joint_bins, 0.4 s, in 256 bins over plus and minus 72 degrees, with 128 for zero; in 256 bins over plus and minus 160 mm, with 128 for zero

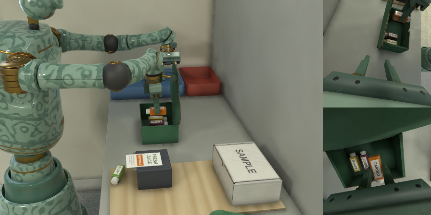R joints 103 16 -97 84 119 -100 100, 550 -48 116, 7 -1 -100, -1 -100 1, 28. L joints 84 33 -58 62 132 -107 -32, 633 189 162, -1 -58 -82, -100 1 0, 44. Torso joints 248. Base. Camera 438 -1324 714, 9 90 -42, 99 -11 -1

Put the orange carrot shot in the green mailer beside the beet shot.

115 125 125 122 113 138 123 58 128 128 128 128 128 128 128 101 128 128 128 128
